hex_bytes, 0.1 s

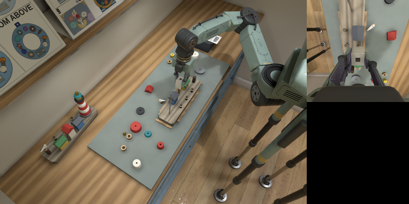R 127 822 703, 0 100 -1, -84 0 55, 31. Base. Camera 977, 0 82 57, 100 1 0

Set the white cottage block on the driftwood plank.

7FC80481D800800800D70800800800
